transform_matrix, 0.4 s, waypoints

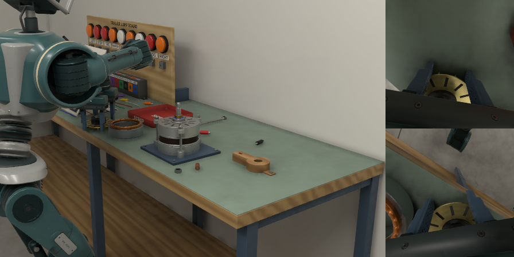R 289 182 866, -1 -2 -100, -72 70 -1, 57. L 378 269 869, 2 1 -100, 70 -72 1, 56. Base. Camera -466 -1493 1412, 56 77 -29, 81 -59 0
right matrix: -0.699 -0.715 -0.013 0.289 -0.715 0.699 -0.024 0.182 0.026 -0.007 -1.000 0.866; gripper: 0.057
left matrix: 0.715 0.699 0.023 0.378 0.699 -0.715 0.015 0.269 0.027 0.006 -1.000 0.869; gripper: 0.056
base: 0.000 0.000 0.000

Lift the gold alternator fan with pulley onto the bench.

right matrix: -0.689 -0.724 -0.001 0.291 -0.724 0.689 -0.004 0.187 0.003 -0.002 -1.000 0.861; gripper: 0.056
left matrix: 0.708 0.706 0.016 0.376 0.706 -0.708 -0.001 0.262 0.011 0.012 -1.000 0.862
